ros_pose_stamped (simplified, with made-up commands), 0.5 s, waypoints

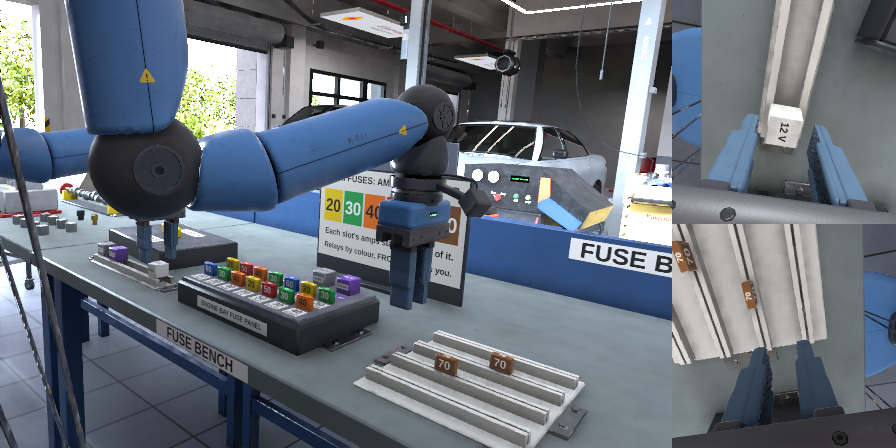R 407 -316 979, 0 0 -100, -100 -3 0, 24. L 369 255 923, 0 0 -100, 100 3 0, 44. Base. Camera -115 -655 1176, 73 66 -18, 68 -73 5
right_pose: {position: {x: 0.4069, y: -0.3155, z: 0.9794}, orientation: {x: 0.719, y: -0.695, z: 0.001, w: 0.000}}
right_gripper: {position: 0.0238}
left_pose: {position: {x: 0.3693, y: 0.2546, z: 0.9234}, orientation: {x: 0.697, y: 0.717, z: 0.001, w: 0.000}}
left_gripper: {position: 0.0436}
base: {forward: 0.0000, left: 0.0000, turn_left: 0.000}

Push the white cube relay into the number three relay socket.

right_pose: {position: {x: 0.4071, y: -0.3156, z: 0.9793}, orientation: {x: 0.719, y: -0.695, z: 0.001, w: 0.000}}
left_pose: {position: {x: 0.3690, y: 0.2539, z: 0.9035}, orientation: {x: 0.697, y: 0.718, z: 0.001, w: 0.000}}
left_gripper: {position: 0.0036}
base: {forward: 0.0000, left: 0.0001, turn_left: 0.000}
